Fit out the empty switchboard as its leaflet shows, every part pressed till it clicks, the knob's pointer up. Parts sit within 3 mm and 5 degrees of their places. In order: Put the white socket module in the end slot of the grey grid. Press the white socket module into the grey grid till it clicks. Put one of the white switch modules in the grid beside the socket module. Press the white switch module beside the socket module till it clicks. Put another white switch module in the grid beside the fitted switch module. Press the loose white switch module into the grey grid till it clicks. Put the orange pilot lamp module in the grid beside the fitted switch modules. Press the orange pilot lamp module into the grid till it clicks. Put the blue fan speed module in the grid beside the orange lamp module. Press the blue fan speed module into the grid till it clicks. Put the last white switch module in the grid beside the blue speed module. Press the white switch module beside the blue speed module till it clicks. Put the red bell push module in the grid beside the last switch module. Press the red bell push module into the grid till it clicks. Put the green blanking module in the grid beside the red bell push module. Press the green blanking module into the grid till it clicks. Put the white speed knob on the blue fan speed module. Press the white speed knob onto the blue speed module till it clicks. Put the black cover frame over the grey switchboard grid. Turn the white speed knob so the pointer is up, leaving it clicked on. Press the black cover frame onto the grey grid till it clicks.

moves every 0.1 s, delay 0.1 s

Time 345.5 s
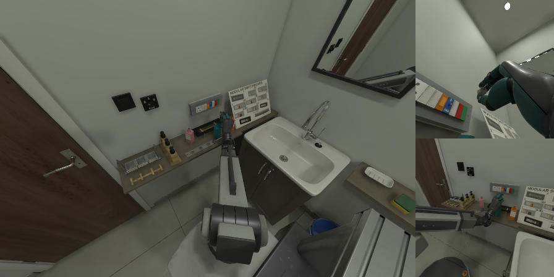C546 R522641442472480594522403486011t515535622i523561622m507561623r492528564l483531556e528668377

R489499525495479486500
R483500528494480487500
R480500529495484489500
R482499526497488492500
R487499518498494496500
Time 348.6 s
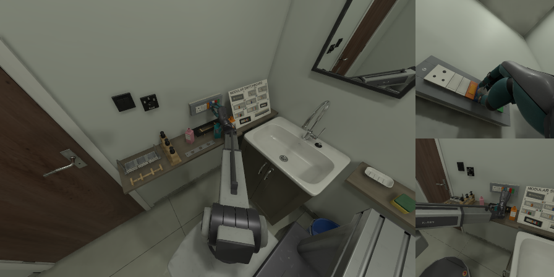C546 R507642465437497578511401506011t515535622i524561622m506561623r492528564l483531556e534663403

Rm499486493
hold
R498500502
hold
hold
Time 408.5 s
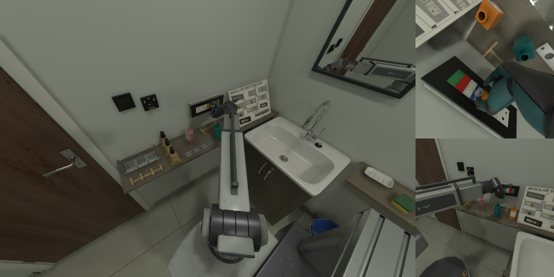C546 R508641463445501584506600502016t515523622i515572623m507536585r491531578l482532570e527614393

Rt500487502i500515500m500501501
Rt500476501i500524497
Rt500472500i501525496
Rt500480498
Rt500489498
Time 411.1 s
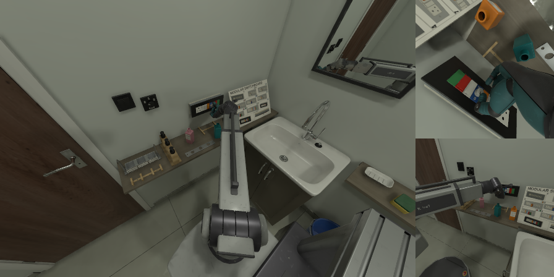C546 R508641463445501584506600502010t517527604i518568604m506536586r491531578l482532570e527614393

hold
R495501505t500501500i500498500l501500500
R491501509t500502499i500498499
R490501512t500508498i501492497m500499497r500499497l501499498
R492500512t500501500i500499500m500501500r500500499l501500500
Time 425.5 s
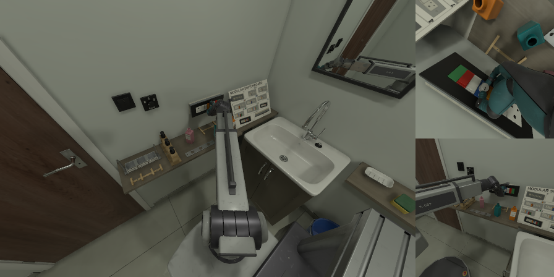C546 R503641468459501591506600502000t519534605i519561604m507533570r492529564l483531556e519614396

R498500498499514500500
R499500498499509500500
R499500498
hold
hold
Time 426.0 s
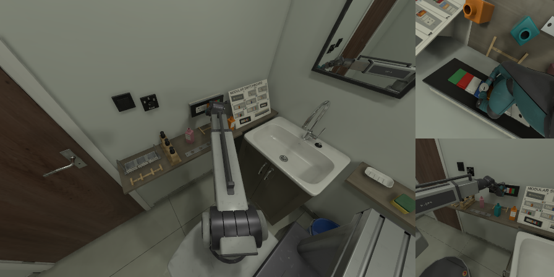C546 R503641468473501596507600501000t518534606i519561604m507533570r492529564l483531556e511614394

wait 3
R499500498499504500500
R499500497499508500500t503524480i505478483
R499500497500510500500
R500500497500507500500
hold
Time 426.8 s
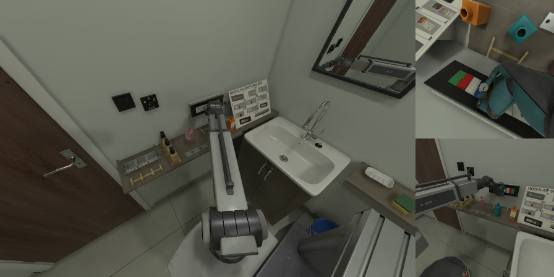C546 R504641468482501598507600500000t518534606i519561604m507533570r492529564l483531556e508614393

R501500497499501500500
R502500497499501500500
hold
hold
R502500497
Rt504524478
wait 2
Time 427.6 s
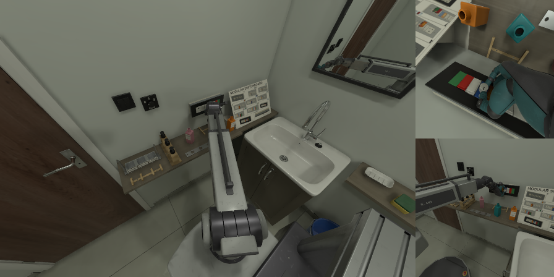C546 R504641468484501599507600500000t517534606i519561604m507533570r492529564l483531556e507614393

R502500499499494500500
R501501502499487500500i505479485
R500501504500483500500
R500501505500481500500
R501500505500480500500
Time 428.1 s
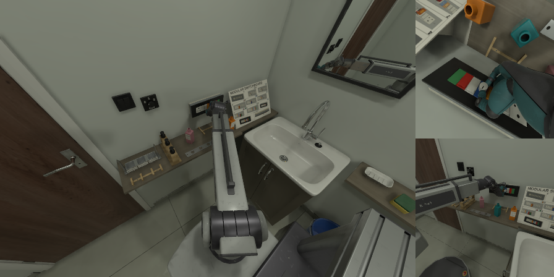C546 R504641468467502594506600501000t521534605i519560604m507533570r492529564l483531556e513614394

R501500506500481501500
R500500507500484501500
R499500508501488500500
hold
Rt500522481
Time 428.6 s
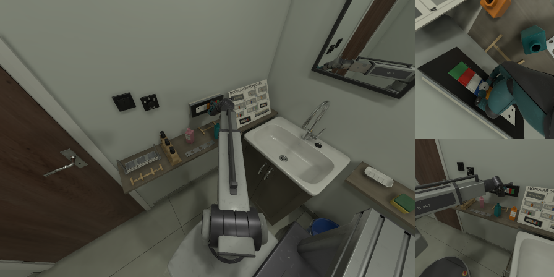C546 R503641468443501582505600503000t521535604i518561604m507533570r492529564l483531556e524614400

R500501505500499500500
R502501503500500500500
R502501501500506500500
R502501501500512500500
R501501499499515500500
R502500499500515500500
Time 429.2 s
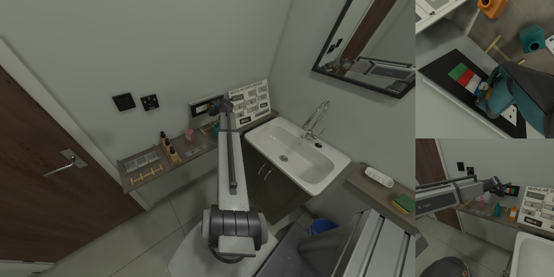C546 R503641468450501586506600502000t521535605i519561604m507533570r492529564l483531556e522614397

R502500499500510500500
hold
R502500500500501500500
hold
hold
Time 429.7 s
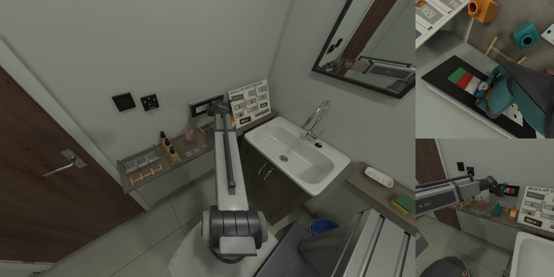C546 R504641467463501593506600501000t521535605i518561604m507533570r492529564l483531556e517614394

Rt499523480i505477484
hold
hold
hold
R502501500
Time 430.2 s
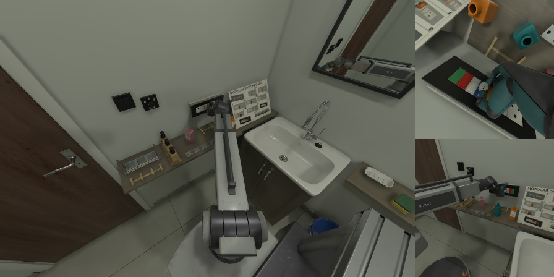C546 R504641467463501593506600501000t519535605i518561604m507533570r492529564l483531556e517614394

hold
hold
hold
hold
hold
hold
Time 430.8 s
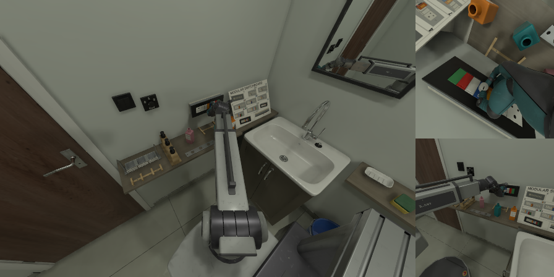C546 R505641467463501593506600501000t519535606i519561604m507533570r492529564l483531556e517614394

Rt502523478
hold
hold
R500500502
R499500504500499500500
R499500504500497500500
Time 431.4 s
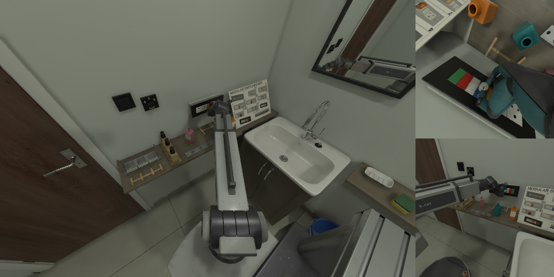C546 R504641467463501593506600501000t519535605i519561604m507533570r492529564l483531556e517614394

R499500504500494500500
R499500504500491500500
R500500504500490500500
R500500503500489500500
R500500502500491500500
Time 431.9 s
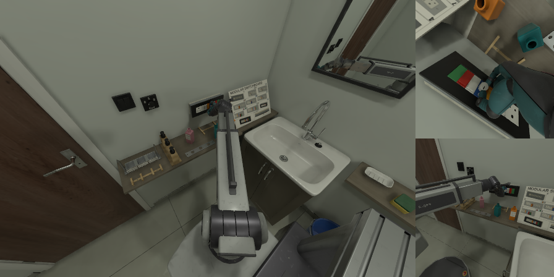C546 R503641468451501587506600502000t520535605i519561604m507533570r492529564l483531556e521614397

R501500502500495500500
hold
hold
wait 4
R500500502500504500500
R499500502500508500500
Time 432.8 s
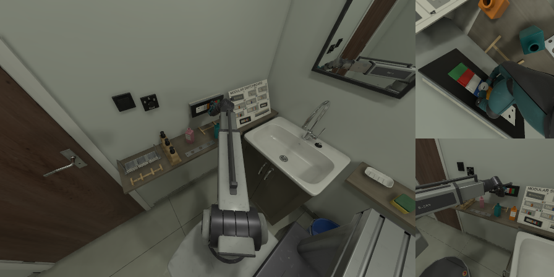C546 R503641467445501584505600502000t520535605i519561604m507533570r492529564l483531556e524614398

R499500503500511500500
R499500503500510500500
R498500504500506500500
R498501505500503500500
hold
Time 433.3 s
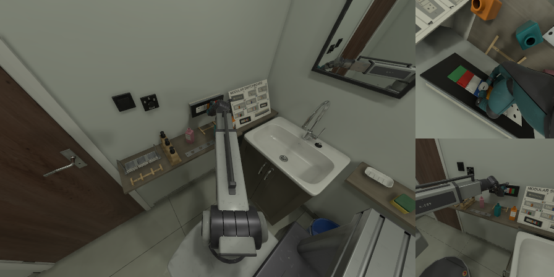C546 R503641468459501591506600501000t520535605i518561604m507533570r492529564l483531556e518614396

hold
R499501505
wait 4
R500501503
R501501502t500520484i504482489
R501501502t499507495i501494497r500500499
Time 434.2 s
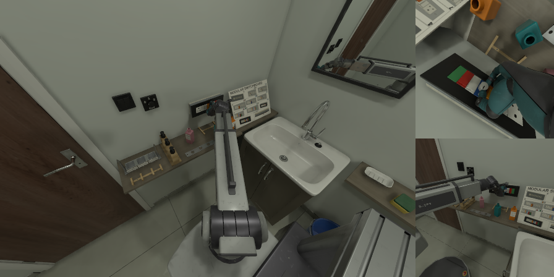C546 R503641468460501592506600501000t520535605i518561604m507533570r492529564l483531556e517614396

Rt500499500i500501500r500500499
Rr499500500
Rt501499500r499500500
R500500501t501499500i500500499r500500499
Rt501497499i500502500m500500501r500500501l500500501
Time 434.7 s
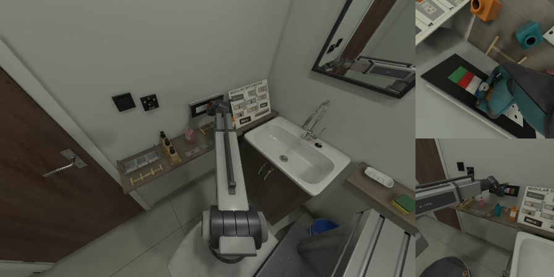C546 R504641468460501591506600501000t520533605i518563605m507533570r492529564l483531556e517614396

Rt499493500i499506501m500500503r500500503l500499504
Rt498492499i499508501m500501510r500501507l500499507
Rt498496499i499504500m500502511r500501505l500500505
Rm500502511r499503506l500501508
Rt499501500i500498500m499503507r499502505
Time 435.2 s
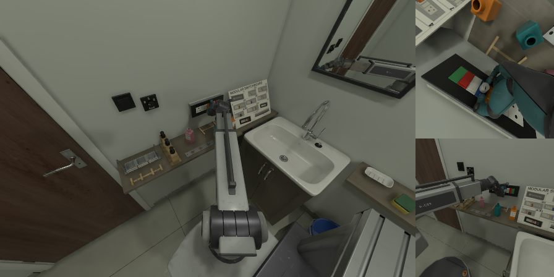C546 R504641468459501591506600501012t518525604i517571605m507533579r492529570l483530562e518614396

R500500500500499500500t499499500i500500501m499501503r499501503l500501505
R503500496500496500500t499499500i500501500m500501503r500500502l500501504
R507500492500493500500t500498500i500502500m500501502r500500502
R513501488500490499500t500498500r500500502
R515500487500488499500i500501500l500501502
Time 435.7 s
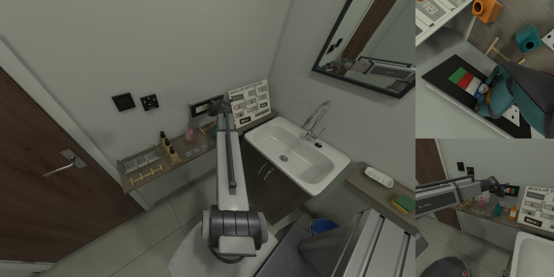C546 R505641466455501589506600502013t517525604i517571605m506536586r491531577l482532569e521614395

R510500492500492500500
R503500498
hold
hold
Rt500499501i500502502m500500501
Rt500494507i500509508m499505508
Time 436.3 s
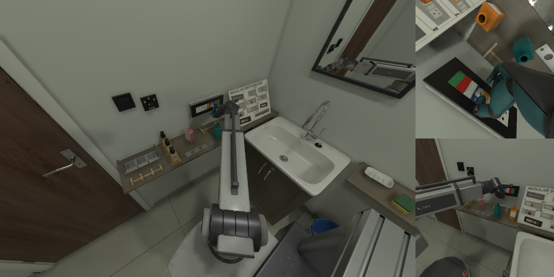C546 R509641462445501584506600502016t517523604i517572606m506536587r491531578l482532570e528614393

Rt501485514i500519513m498525528
Rt500474515i503523511m499545533
Rt499474510i506521505m501553525
Rt498483504m502544509
Rt499492501i504506499m502526501
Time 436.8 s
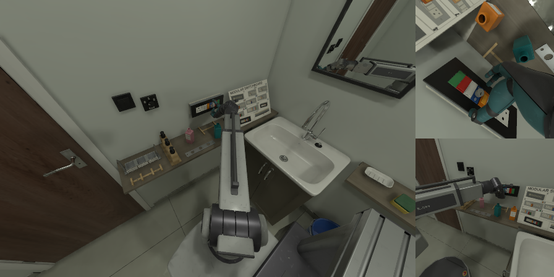C546 R509641462445501584506600502084t517495622i521600620m505587623r491531578l482532570e528614393

hold
Rt499499500
Rt498504500i500497501m500495500
Rt499508500i500494502m500491500
Rt499510500i500491503m500489500
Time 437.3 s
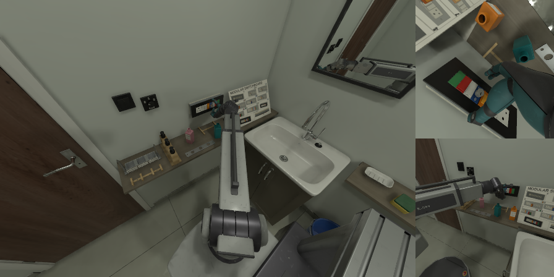C546 R509641462445501584506600502093t515493622i524602620m507601623r491531578l482532570e528614393

Rt500511500i500492502m500489500
Rt500511500i500493502m500489500
Rt500511500i500493501m500489500
Rt500509500i500491501m500489500
Rt500507500i500490501m500489500
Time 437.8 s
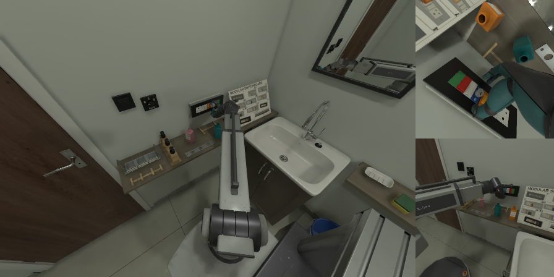C546 R509641462445501584506600502062t515509622i524589623m507583623r491531578l482532570e528614393

Rt500505500i500490500
Rt500505500i500490500m500495500
Rt500506500i500492500m500496500
Rt500507500i500496500
Rt500497500i500498500
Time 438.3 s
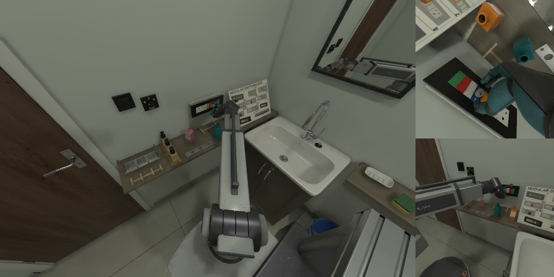C546 R509641462445501584506600502040t515519622i524574623m507572623r491531578l482532570e528614393

Rt501509497i499491499m499493498r500499498l501500499
Rt500501500i500498500m499500500r500500499l500500501
Rt500505499i500497500m500499500l500500501
Rt499500501i500503500m501503501r500500501
Ri500502500
Rm500502500
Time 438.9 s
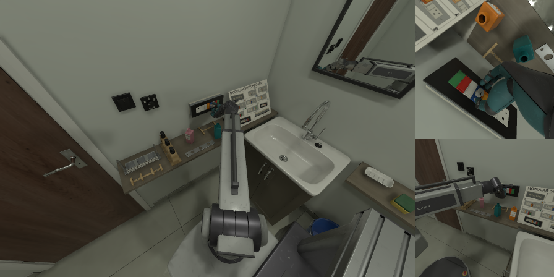C546 R509641462445501584506600502031t515524622i524570623m506570623r491531578l481532570e528614393

Rr500500499
Rr500500499
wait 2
R496500503500500499500
R493500506501500498500
R493500506
R496500505501499498500
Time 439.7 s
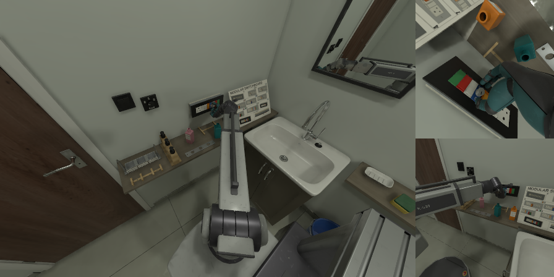C546 R508641463445501584507600503033t515524622i523571623m506572623r491531578l481532571e527614394

R498500503
hold
hold
Rt500504500i500496500m500497500
Rt500506500i500495500m500495500
Ri500494500
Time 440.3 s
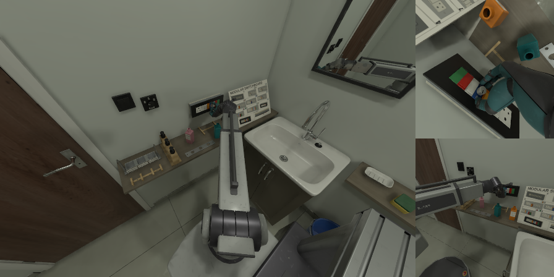C546 R507641465444501583509600504031t515524622i524571623m506571623r491531578l481532571e526614395

Rt500505500i500494500m500495500
Rt500505500i500494500m500495500
Rt500505500i500494499m500495500
Rt500505500i500495499m500495500
Rt500500499i500501500m500495500
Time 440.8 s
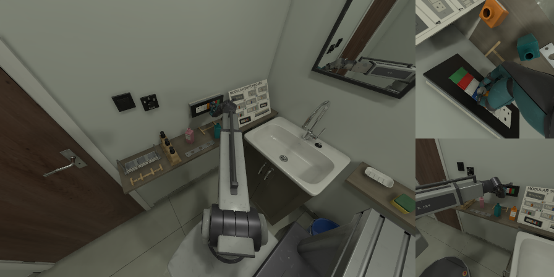C546 R507641465444501583509600504015t515532622i524562623m506563623r491531578l481532571e526614395

Ri500501500m500495500
Rt501509496i499496499m500497498r500500499l501500500
Rt502524491i498489497m499491495r500499496l501500497
Rt503529487i498486496m499488493l502499496
Rt503526489i498486496r500499496
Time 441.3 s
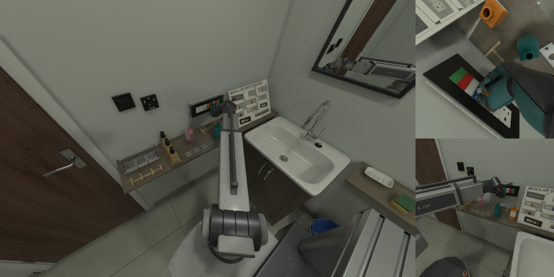C546 R507641465444501583509600504011t515534621i524562623m506560622r491531577l482532570e526614395

Ri497485496r500499496l502500496
Rt505525488i496483495r500499496l502500496
Rt508527486i496480494m500490496r500499496l501499496
Rt508526486i497481494m500491496r500499496l501499496
Rt508528486r500499496l500499496
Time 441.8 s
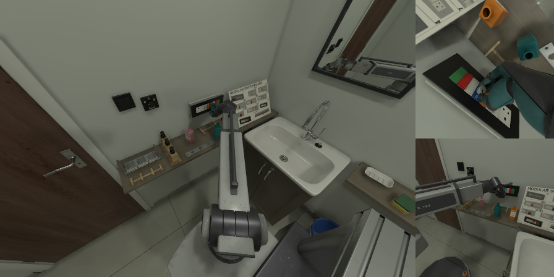C546 R507641464444501583509600504007t512537621i524562623m506556621r492530572l484531563e526614395

Rt509531482i496480493m499489494r500499496
Rt509533481i495479493r500499496l500500498
Rt510533481i495478492r500500496
Rt510532482l501501499
Rt510529484i496479493m501492496r500500497
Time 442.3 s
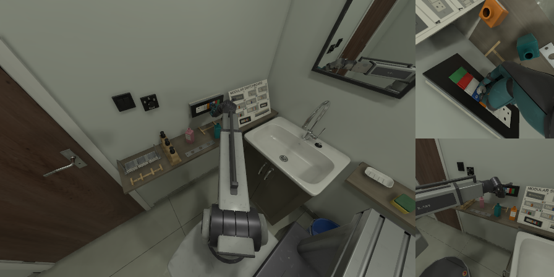C546 R507641465444501583509600504005t512538621i524562623m505554620r492528567l483530558e526614395

R501501501498501504500t511531482i494477492m501492496r500500497
R501501502493501511500i493475491m500498499
R501501502490500515500t512529483
R501501502488500517500t515527483
R500502502490500514500t513529483i497475492m501506503
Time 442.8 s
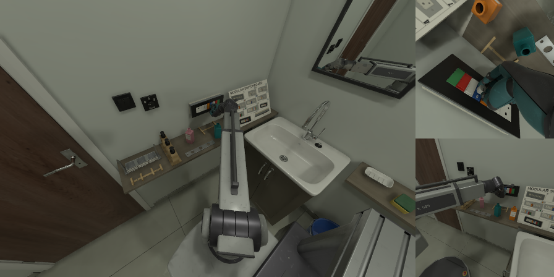C546 R507640465445501583495600496000t511541619i523565623m505546616r492528565l484531557e529613397

R500502502i501473491m501510505
Rt507532481i501470489m501511506
hold
hold
hold
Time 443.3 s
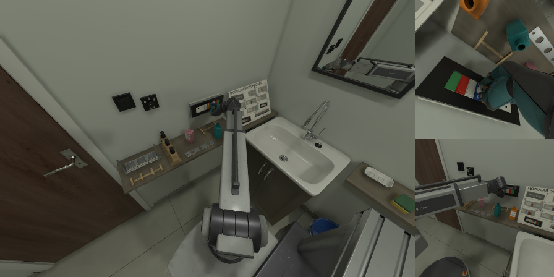C546 R507640465445501583483598488002t514539620i523565623m505547616r492528565l484531557e532613400

hold
hold
R499501501t509530482i497470489m501509506
R499500501t507524488i498477493m501507505
Rt502508497i499492498m500502501r500500499l500500501
Rt500499500i499500500m500500499r500500501l500499500
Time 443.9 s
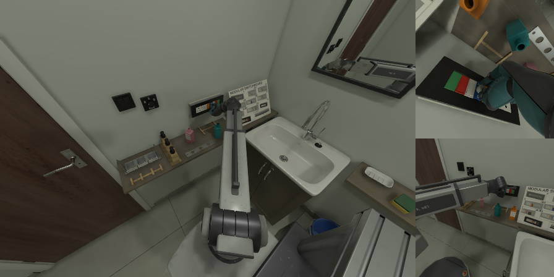C546 R507640464445501583483598487002t514540620i524566623m505548618r492528565l484531557e532613400

Rt500499500m500500499r499500500l501500500
Rt500499500i499500500m500501500r500500499l501500500
Ri499500500m500503501r500500499l500501500
Rt500498500i499502500m500505501
Rt501491500i500508500m500514504r500500503l500500505
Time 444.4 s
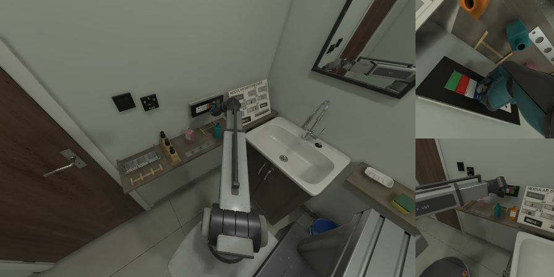C546 R507640464445501583483598487005t514537621i523568624m505547616r492528565l483531556e532613400

Rt501486501i501512499m501523506l500500505
Rt501490501i501504499m501526506r499502508l499500509
Rt500496501i501498499m501522504r499502507l499500505
Ri501495500m500504502r500501505l500500506
R499500500i500496500m500495500r500501503l501500504
